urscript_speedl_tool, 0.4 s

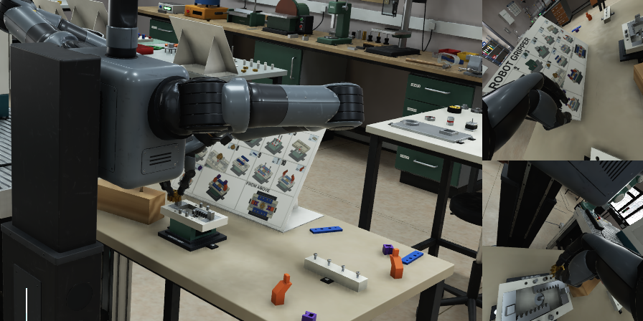R -111 605 1689, -2 100 -1, -99 -2 -15, 8, tips 16 34 124, 24 58 126, 6 59 124, -14 43 56. L -167 579 2023, 0 100 0, -100 0 7, 19, tips 17 -29 123, 25 -64 125, 6 -64 125, -13 -41 67. Base. Camera 734, 2 29 96, 100 -8 0

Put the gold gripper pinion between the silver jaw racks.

speedl(in_tool([-0.010, -0.111, 0.024, -0.05, 0.00, 0.46]), a=5) # right
rq_move(255) # right
set_thumb([0.000, 0.000, 0.000]) # right
set_index([0.000, 0.000, 0.000]) # right
set_middle([0.000, 0.000, 0.000]) # right
set_ring([0.000, 0.000, 0.000]) # right
speedl(in_tool([0.000, 0.000, 0.000, 0.00, 0.00, 0.00]), a=5) # left
rq_move(205) # left
set_thumb([0.000, 0.000, 0.000]) # left
set_index([0.000, 0.000, 0.000]) # left
set_middle([0.000, 0.000, 0.000]) # left
set_ring([0.000, 0.000, 0.000]) # left
set_base([0.000, 0.000, 0.000])
